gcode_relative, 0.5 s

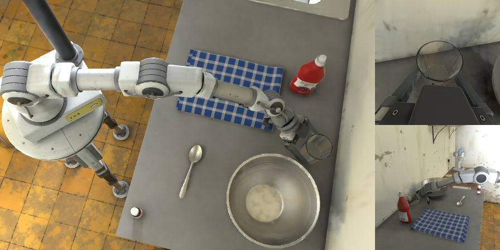R 572 645 30, 69 33 -65, 44 -90 0, 80. Camera 596 167 1174, -25 16 -96, 52 85 0

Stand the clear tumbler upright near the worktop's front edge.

G91 G1 X1.2 Y0.8 Z-0.7 A0.0 B0.0 C0.0 S58.9
